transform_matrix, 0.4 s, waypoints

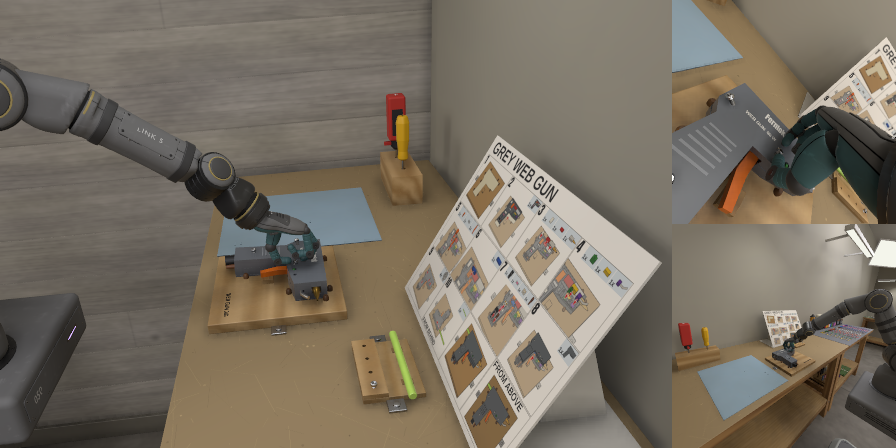R 568 143 49, 9 0 -100, 100 1 9, 6, tips 15 26 91, 15 53 92, 6 36 62. Base. Camera 579 -752 535, 6 91 -42, 99 -10 -6
matrix: -0.006 0.996 0.089 0.568 1.000 0.006 -0.003 0.143 -0.004 0.089 -0.996 0.049; gripper: 0.006; thumb: 0.015 0.026 0.091; index: 0.015 0.053 0.092; middle: 0.006 0.036 0.062
base: 0.000 0.000 0.000

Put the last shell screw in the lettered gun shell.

matrix: -0.005 0.996 0.089 0.612 1.000 0.006 -0.003 -0.004 -0.003 0.089 -0.996 0.084; gripper: 0.008; thumb: 0.015 0.024 0.091
